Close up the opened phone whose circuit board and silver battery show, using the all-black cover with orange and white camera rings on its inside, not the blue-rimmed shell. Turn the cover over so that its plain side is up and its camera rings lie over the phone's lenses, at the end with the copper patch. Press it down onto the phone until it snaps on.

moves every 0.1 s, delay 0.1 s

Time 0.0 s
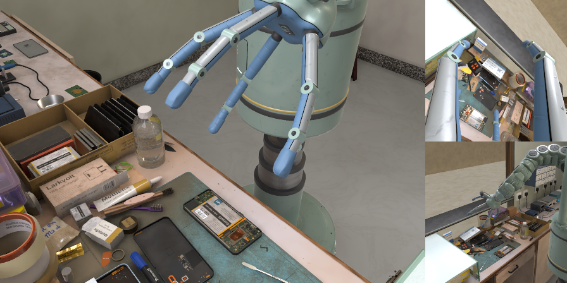C538 R502565340445567449444517581182t500400692i595469692m559581692r441581692l405469692e521482416

hold
R499500501502498501500t500506500i494502500m497495500r503495500l506502500
R498500502505494504500t500512500i489504500m493491500r507491500l511504500
R495501503510487507500t500511500i489503500m493491500r507491500l511503500
R493503505516480511500t500508500i490503500m494491500r506491500l510503500
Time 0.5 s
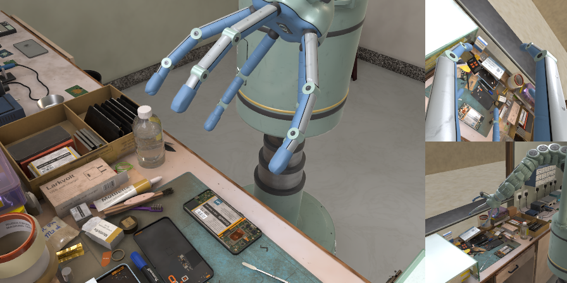C538 R502565341446567449439510578168t500410692i586472692m553573692r447573692l414472692e521481416

R490504507519475513500t500506500i491503500m494492500r506492500l509503500
R488505509519472514500t500505500i496501500m498497500r502497500l504501500
R487506509518470513500t500503500i501500500l499500500
R486507510516468512500t500508501i483506501m489485501r511485501l518506501
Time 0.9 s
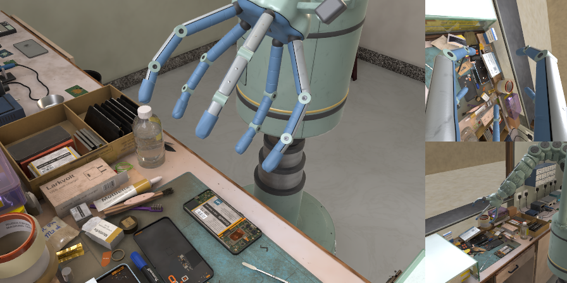C538 R498567344452571448416478549151t500418692i577475692m548566692r452566692l423475692e519476418

R485510511515467511500t500499500i498501500m499498500r501498500l502501500
R483513512514466509500t500501500i498501500m499498500r501498500l502501500
R482516511513465507500t500499499i508497499m505507499r495507499l492497499
R481520512513464506500
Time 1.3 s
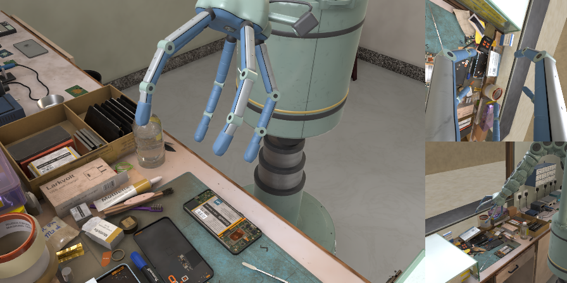C538 R492572348466575444409458498142t500420692i572477692m544561692r456561692l428477692e515471423

R482524513512464505500
R482527511511464505500
R482531511508463504500
R483537510505462502500
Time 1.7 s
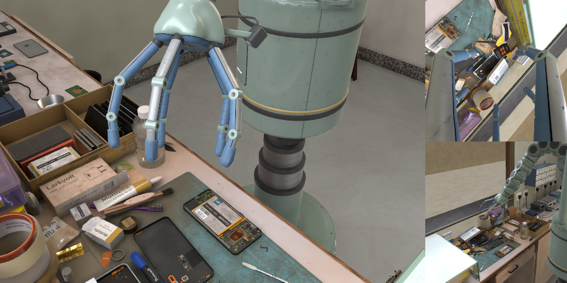C538 R486583353489583446429455446145t500421691i575475692m546564692r454564692l425476692e503473424

R482541509502463500500
R484547508500465499500
R487550506498469499500
R490550505497474499500
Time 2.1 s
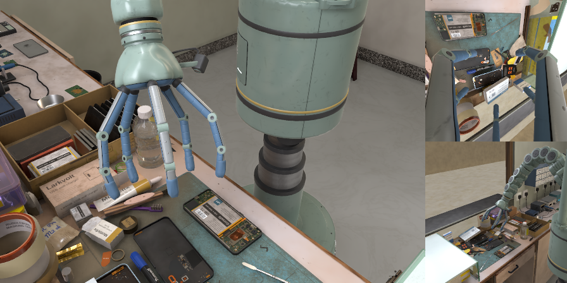C538 R481602357517585450466457416145t500421691i576475692m546564692r454564692l425476692e479490427

R493547504497480499500
R495544503497486499500
R497539501498491500500
R498533500499495500500e501530485
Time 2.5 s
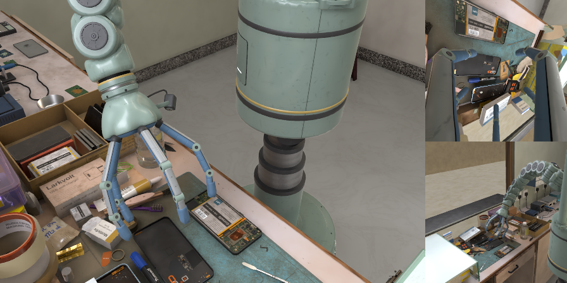C538 R479621359533582453489454412145t500421691i576475692m546564692r454564692l425476692e471512423

R499524499
R500515500
R501506499
hold
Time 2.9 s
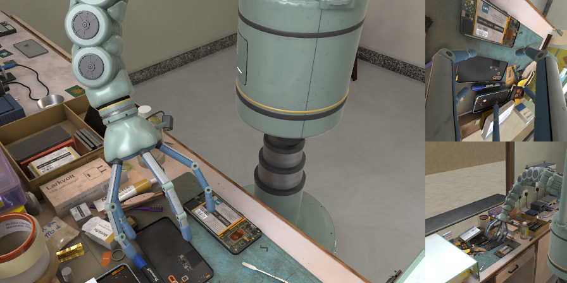C538 R479630359535582454492454412145t500421691i576475692m546564692r454564692l425476692e472522418

hold
hold
hold
R499502499
R499505498
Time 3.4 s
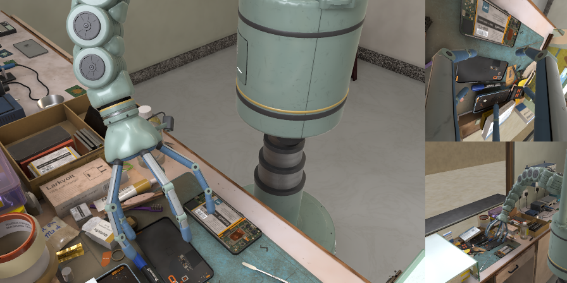C538 R479631359534582454492454412145t500421691i576475692m546564692r454564692l425476692e472523418

R500506499
R500506500
R500505500
R499505500
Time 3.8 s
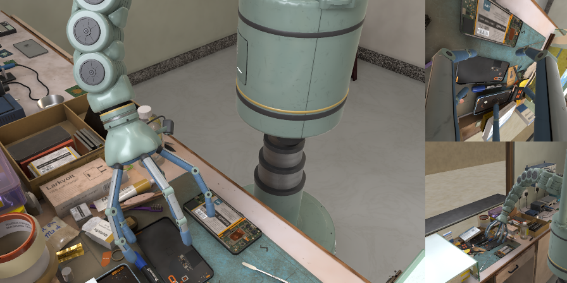C538 R479633359534582454492454412145t500421691i576475692m546564692r454564692l425476692e472525417

R500505500
R500504500
R500503499
R500502500
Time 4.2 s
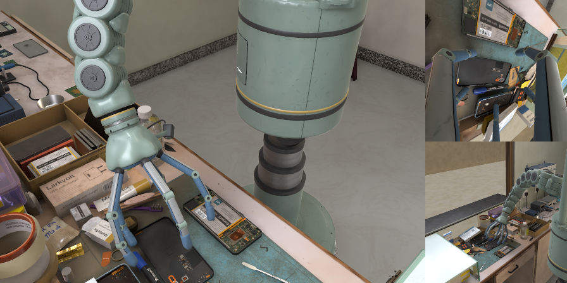C538 R479635359534582454492454412145t500421691i576475692m546564692r454564692l425476692e473527416

R500503500
R500503500
R500500500
Rt500499500
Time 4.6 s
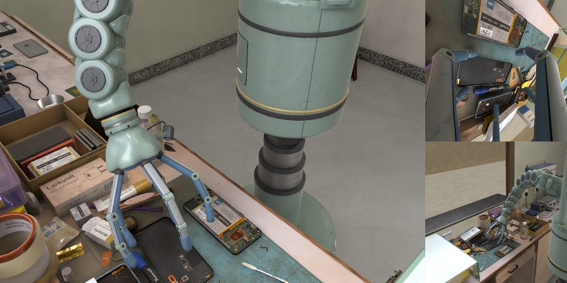C538 R479635359534582454492454412145t500422691i576475692m546564692r454564692l426476692e473527416

Rl498499500
Rl499500500
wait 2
R500500501t500501500i499500500m500499500r500499500l501500500
R500501502t500507501i492503501m495493501r505493501l508503501
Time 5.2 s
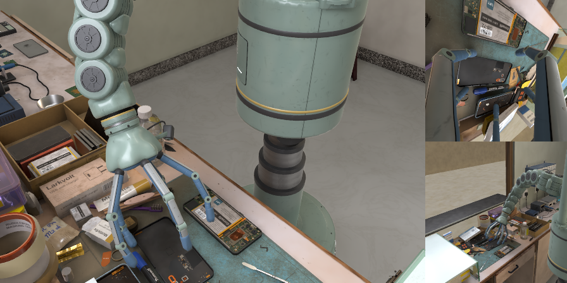C538 R479635359534582454492454412145t500421691i576475692m546564692r454564692l425476692e473527416

R499502503t500512501i484505501m490486501r510486501l516505501
R498503503
R498503502t500513500i484505500m490487500r510487500l518506500
R499505502t500512499i488504499m493490499r507490499l517505499
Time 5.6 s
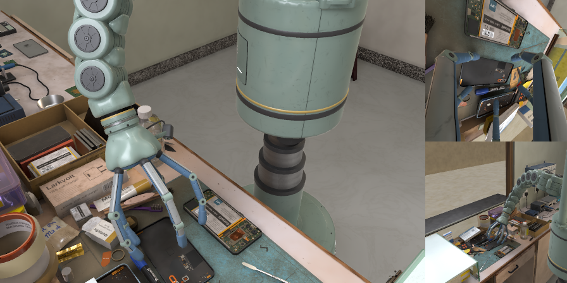C538 R478636360534582454492454412118t500430692i560480693m537551693r463551693l435479692e472527417

Rt500512500l516505500
Ri497501500
hold
R499505501
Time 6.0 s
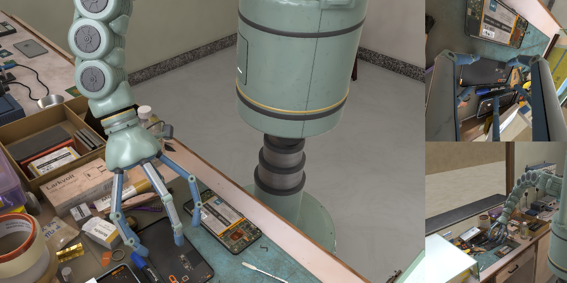C538 R478636360534582454492454412103t500431692i550484692m531542692r469542692l435479692e472527416

hold
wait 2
R499503502
R499499502
R499494501
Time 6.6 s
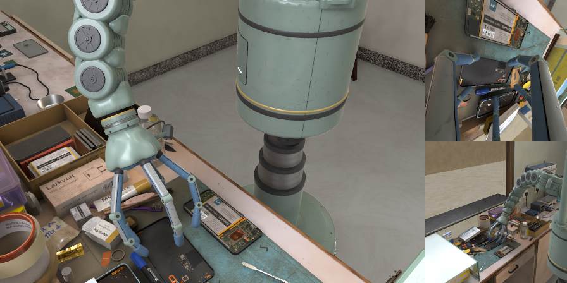C538 R478636360534582454492454412103t500431692i550484692m531542692r469542692l435479692e472527416

R500489500
R500485500
R500484501
R500488501500499500500
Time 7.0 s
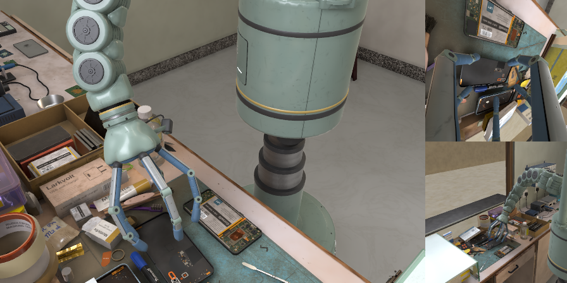C538 R478632360534582454492454412103t500431692i550484692m531542692r469542692l435479692e471524418

R501494499
hold
R500500500
hold
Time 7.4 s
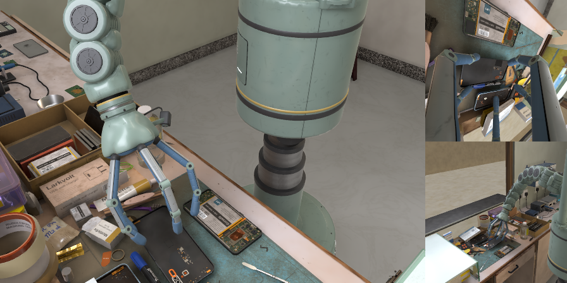C538 R478629360534582454493454412103t500431692i550484692m531542692r469542692l435479692e471521419

R503498503
R509494509
R518492517499499499500
R525493524499498498500
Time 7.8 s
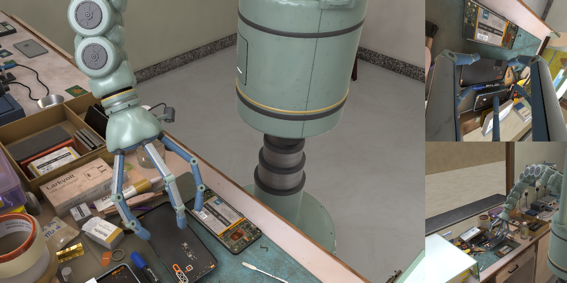C538 R481627363534582454492453412103t500431692i550484692m531542692r469542692l435479692e470519422

R529496527499497498500
R530501528500497498500
R528505525500497498500
R523508522500498499500
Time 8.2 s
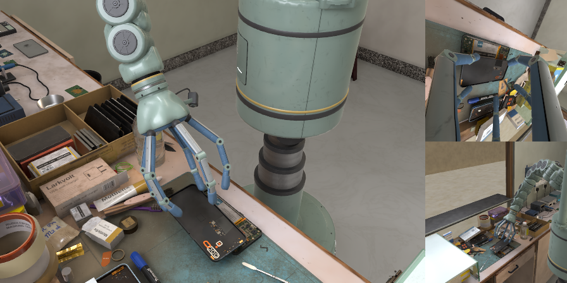C538 R493626374537581454494452412103t500431692i550484692m531542692r469542692l435479692e468517434

R519512518500498499500
R513515513
R508514507
R503510503e499507495
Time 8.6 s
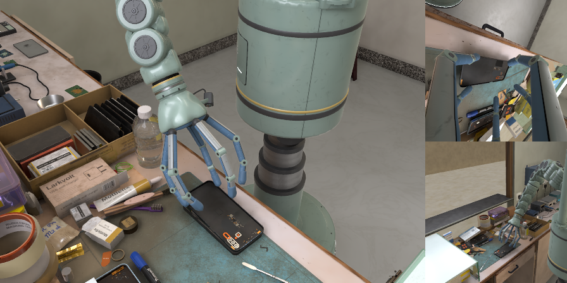C538 R501631381539580454496452413103t500431692i550484692m531542692r469542692l435479692e468521441

R501504500t500507501i504499501m502503501r498503501l512504501
R502499498t500493502i519494502m512517503r488517503l497499502
R503495496500500500500t500477501i536488500m523531501r477531501l479493501
R503492496t500476500i536488498m523531498r477531498l471491499
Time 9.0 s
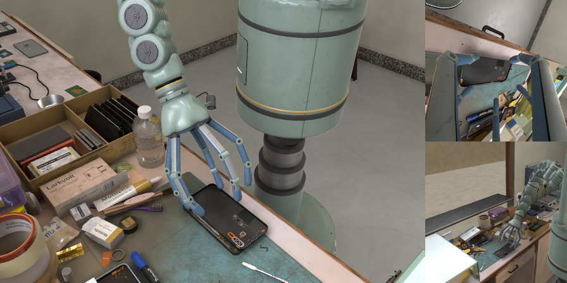C538 R502632381539580454496452412125t500427693i563480694m539554694r461554694l434479694e468523440

R503491496503501501500t500483498l478493497
R504493497510503503500t500490498
R506495498515504504500
R507496499516505504500t500499500
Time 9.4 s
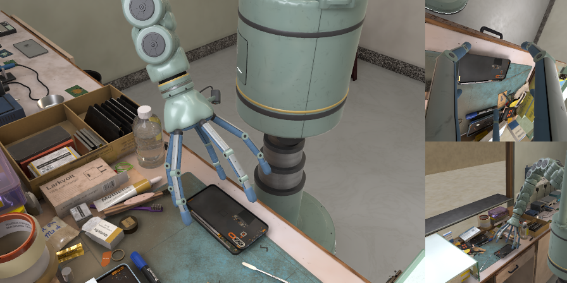C538 R503630379535585461495460409182t500401692i592470692m557579692r443579692l407470691e470517434

R505497500516506505500t500502500
R505498499516506506500
R506498498515506507500
R507498499514506508500
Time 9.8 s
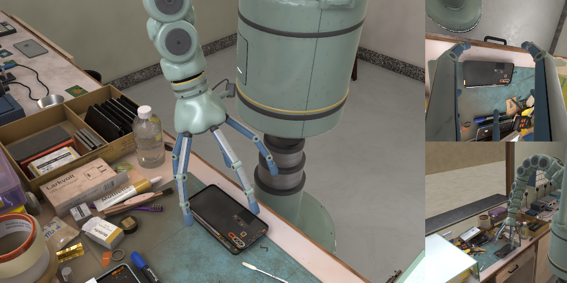C538 R505629381526594479489482402182t500402691i593470692m557579692r443579692l407470691e482505414

R509500500514506508500
R510501501513507509500
R511503502512507510500
R512505503511507512500
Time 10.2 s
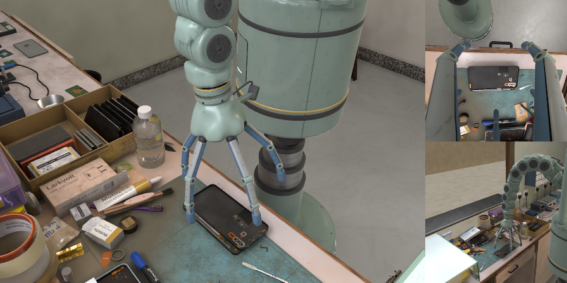C538 R507629382512599496480499402182t500402691i593470692m557579692r443579692l407470691e504501398

R515510505506505513500
R515514508500502514500
R511515509495500512500
R506513509492499509500
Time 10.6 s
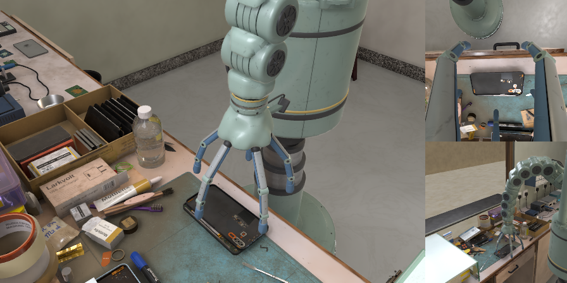C538 R512634385493600502475500403182t500402691i593470692m557579692r443579692l407470691e528505392

R504512508490498507500
R504511509491498506500
R505510507492498505500
R504507502493498504500
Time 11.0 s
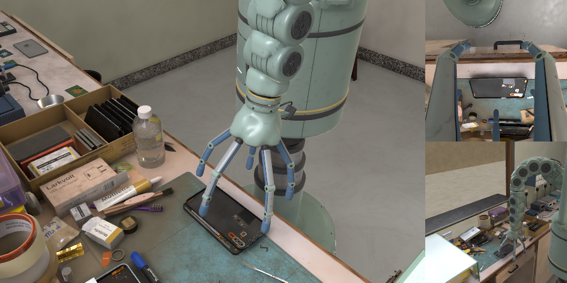C538 R513639387484598489477485404182t500402691i593470692m557579692r443579691l407470691e526509394

hold
hold
hold
R500500500
hold
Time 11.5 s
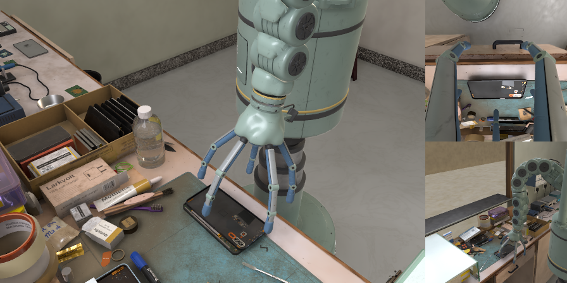C538 R514640387482597484479480404182t500402691i593470692m557579692r443579691l407470691e523512396

R501503500500499499500
R502506499
R502509499501499499500
R502511500501499499500
R501510501
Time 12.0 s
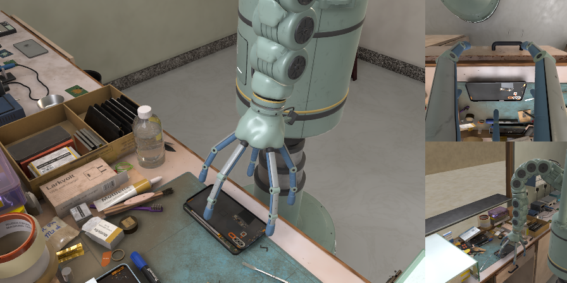C538 R515642387483597484480481404182t500402691i593470692m557579692r443579691l407470691e522514396

R501507501
R501503500
hold
hold
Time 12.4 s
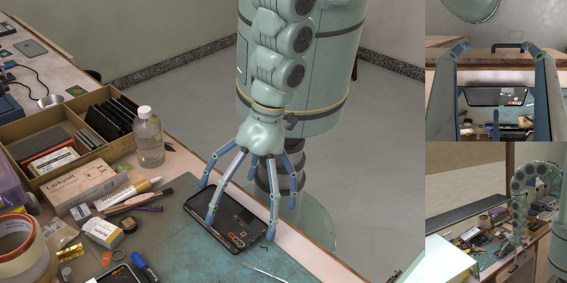C538 R515646387484597485481482404182t500402691i593470692m557579692r443579691l407470691e521517395

Rt500506500i495502500m497496500r503496500l506502500
Rt500511500i490503500m494491500r507491500l511504500
Rt500511500i490503500m493491500r507491500l511504500
Rt500508500i492503500m497496500r505493500l501500500
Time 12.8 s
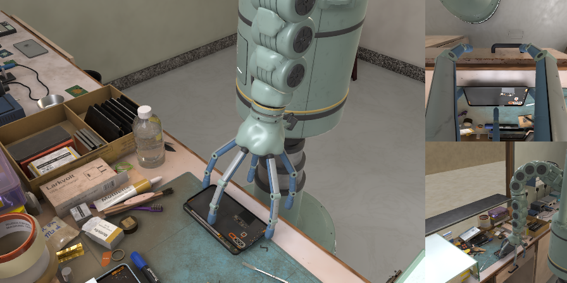C538 R515646387484597485481482404166t500411691i585473692m553574691r448572692l414472691e521517395

Rt500505500i497501500m501501501
Rt500496500m497496501l506502501
Rt500493500i499500500m496495501l508503501
hold
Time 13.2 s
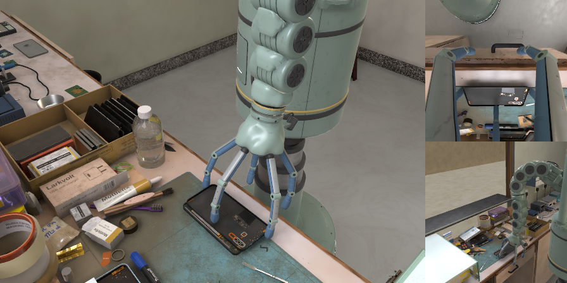C538 R515646387484597485481482404161t500414692i580474692m553573691r451567692l414472691e521517395

hold
Rl506502502
hold
hold
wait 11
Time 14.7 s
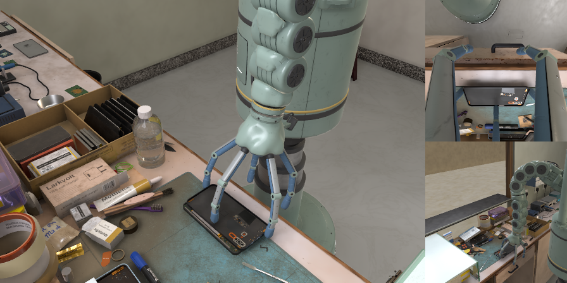C538 R515646387484597485481482404163t500410692i579474692m553573691r451567692l414472691e521517395

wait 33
R500497500
R500494500
R500491500
R500488501502500498500
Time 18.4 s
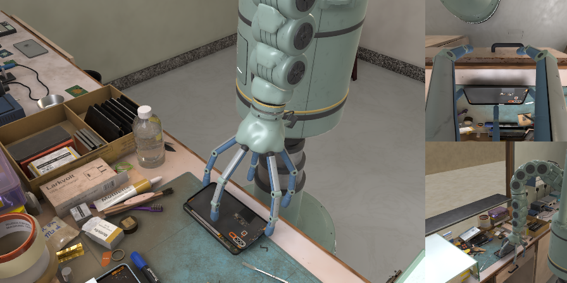C538 R515644387484597484481481404163t500410692i579474692m553573691r451567692l414472691e522515395

R501485501505500494500
R502484502509501491500
R502485502511501488500
R502486500512501486500
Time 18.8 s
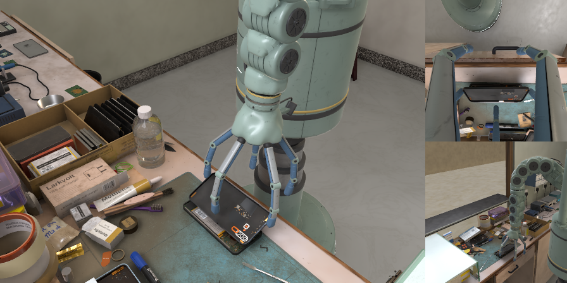C538 R516638388492599493479492403163t500410692i579474692m553573691r451567692l414472691e523508395

R501488501512501486500
R501489501512500486500
R502490502513500485500
R500490500513500485500
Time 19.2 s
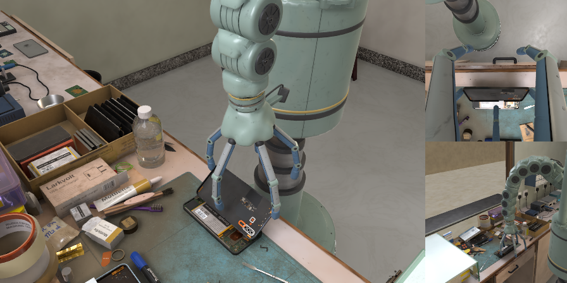C538 R518633390512599511479513403163t500410692i579474692m553573691r451567692l414472691e520504393

R500491500512500485500
R500492500512500485500
R500493500512500485500
R499494499512500486500
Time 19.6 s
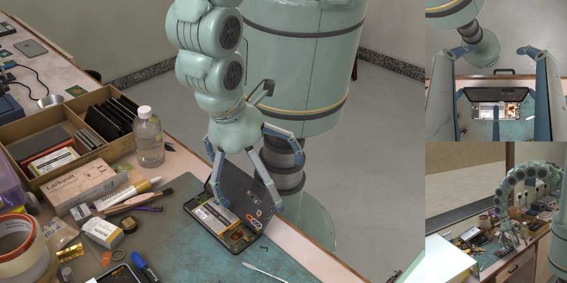C538 R520628391531591528484535408163t500410692i579474692m553573691r451567692l414472691e508509390

R498495499511501486500
R498497500511501486500
R499499500509501488500
R498500499507501491500
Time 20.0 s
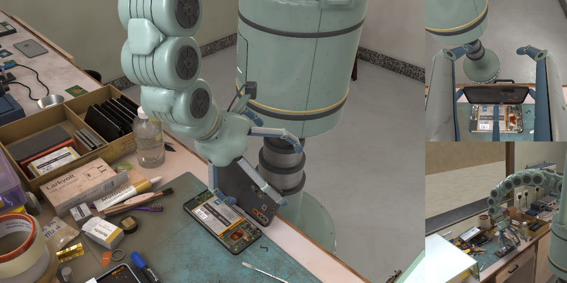C538 R520625392548577542492552415163t500410692i579474692m553573691r451567692l414472691e493521388

hold
hold
hold
hold
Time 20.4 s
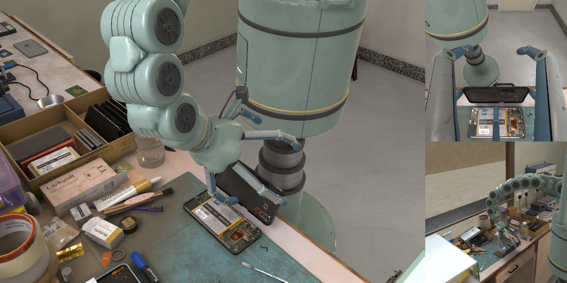C538 R520625392552572546494556417163t500410692i579474692m553573691r451567692l414472691e488528388

R500500500
hold
hold
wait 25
R500502500
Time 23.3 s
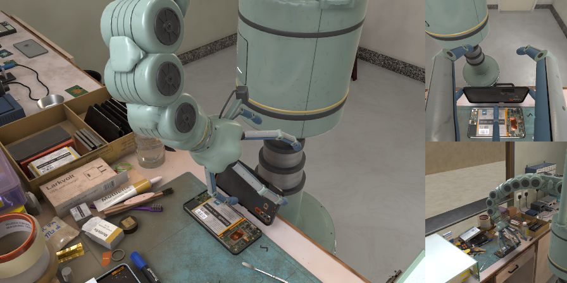C538 R520625392552572545494556417163t500410692i579474692m553573691r451567692l414472691e488528388

R499504499
R498506498500500499500
R497506497
R495504496
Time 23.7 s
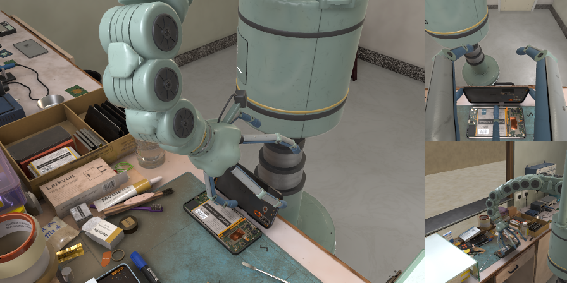C538 R520627392553572545495556417163t500410692i579474692m553573691r451567692l414472691e487530388

R494501495499500501500
R495499495496500505500
R496497495492500509500
R496497495490500511500
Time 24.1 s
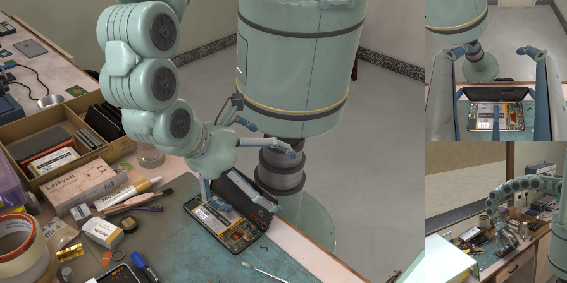C538 R518627390550576543492553415163t500410692i579474692m553573691r451567692l414472691e487530388

R494499495489500512500
R493500494489500514500
R493501494488500514500
R493504494488500514500
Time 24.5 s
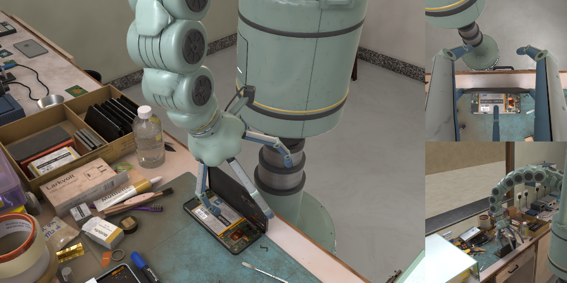C538 R514628387534589529484537408163t500410692i579474692m553573691r451567692l414472691e497515389

R493506494488500515500
R494508494488500515500
R494510495488500515500
R494510495489499513500
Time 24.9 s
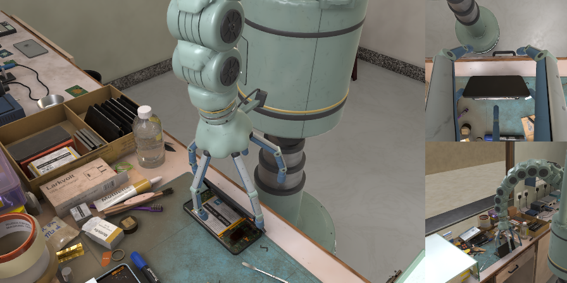C538 R510631383515598512478515404163t500410692i579474692m553573691r451567692l414472691e510507391

R495511494492499510500
R495512495495500507500
R495511495496500506500
R496510496497500504500
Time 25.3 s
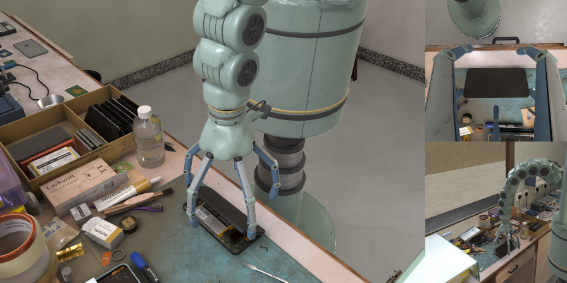C538 R506636380502600502477502403163t500410692i579474692m553573691r451567692l414472691e517507391

R496510496498500502500
R496510497499500501500
R497509498
R498508498
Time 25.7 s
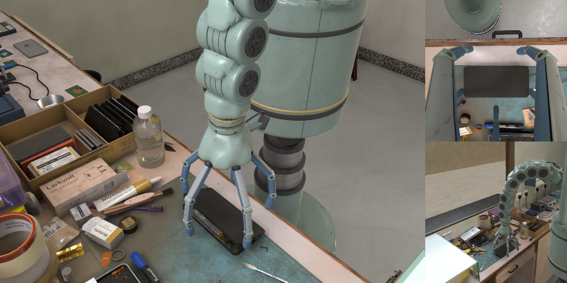C538 R505640378499600499477499403163t500410692i579474692m553573691r451567692l414472691e517511390

R498507498
R499507499
R500506499
R501504500
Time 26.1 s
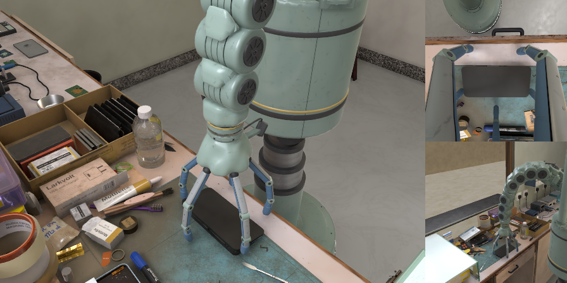C538 R504643378499600499477499403163t500410692i579474692m553573691r451567692l414472691e516514390

R501503500
Rt500499500i503499500m498497501r498502500l503501501
Rt500496500i509497500m501501501r495507500l498499501
Rt500494500i511496500m503504501r493510500l495498501
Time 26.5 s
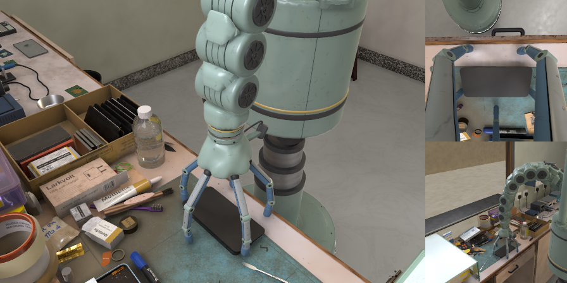C538 R504644378499600499477499403165t500409691i581474692m553574691r450569692l414472691e516515389

Ri508497500m503504501l495498500
Rl497499500
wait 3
R500499500
R499498500
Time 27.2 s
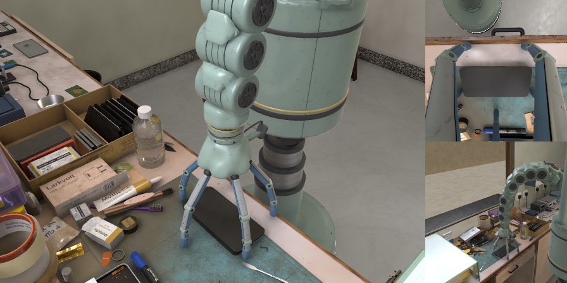C538 R504644378499600499477499403180t500404691i591470692m557578692r444578692l408470692e516515389

R499492500499500501500
R499486499498500502500t500505500i498501500m499499500r501498500l502501500
R496481496495500506500t500510500i493502500m496494500r505494500l508502500
R491480493491500510500t500512500i490503500m494491500r507491500l511503500
